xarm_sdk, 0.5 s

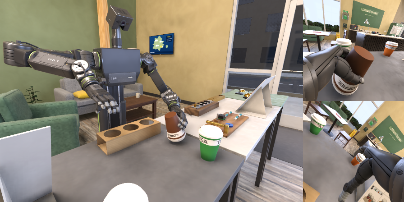R 532 -266 196, 26 4 -97, 95 17 26, 81, tips 13 -31 89, 18 110 90, 3 110 91, -11 111 88, -26 105 70. L 569 34 94, 29 -75 -59, -96 -21 -21, 64, tips 12 1 105, 17 -74 105, 3 -77 105, -11 -78 102, -24 -75 91. Base. Camera 1048 -441 387, -78 57 -26, 59 81 0
right.set_servo_cartesian([531.8, -265.5, 196.5, 164.9, 0.1, 99.9])
right.set_gripper_position(850)
right.move_thumb(12.7, -31.0, 89.3)
right.move_index(17.8, 109.9, 89.9)
right.move_middle(3.1, 110.3, 90.5)
right.move_ring(-10.8, 111.1, 87.8)
right.move_little(-26.0, 105.4, 69.5)
left.set_servo_cartesian([569.3, 33.5, 93.6, -160.6, -51.2, -92.9])
left.set_gripper_position(675)
left.move_thumb(11.7, 0.7, 104.6)
left.move_index(17.0, -74.2, 105.2)
left.move_middle(2.8, -77.4, 105.2)
left.move_ring(-10.9, -78.4, 102.1)
left.move_little(-23.6, -74.9, 91.3)
base.move(0.0, 0.0, 0.0)

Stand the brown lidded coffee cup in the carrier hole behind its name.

right.set_servo_cartesian([531.5, -265.6, 196.5, 164.9, 0.0, 99.9])
right.move_thumb(12.9, -31.2, 89.1)
right.move_index(17.7, 110.1, 89.8)
right.move_middle(3.2, 110.3, 90.5)
right.move_ring(-10.8, 110.8, 88.0)
right.move_little(-26.1, 105.0, 69.8)
left.set_servo_cartesian([575.7, 31.2, 89.4, -161.5, -23.2, -108.8])
left.set_gripper_position(522)
left.move_thumb(10.7, -37.5, 99.8)
left.move_index(17.2, -54.2, 103.4)
left.move_middle(3.4, -66.9, 104.4)
left.move_ring(-10.3, -72.3, 102.2)
left.move_little(-23.4, -71.3, 92.1)
base.move(0.0, 0.1, 0.0)
